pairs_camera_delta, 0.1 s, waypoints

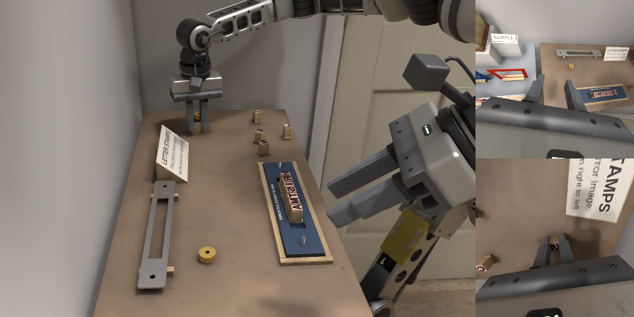R -96 -78 990, -2 86 51, -95 14 -28, 17. L 108 43 440, -75 48 46, 19 -50 84, 40. Base. Camera 468, 2 -86 -51

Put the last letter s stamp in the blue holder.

R: position x=+0 y=-13 z=-8 rotation rx=-0.3 ry=+0.4 rz=+0.3 grip=-3 | L: position x=+0 y=+0 z=+0 rotation rx=-0.2 ry=+0.5 rz=+0.5 | base forward=+0 left=+0 turn_left=+0.0
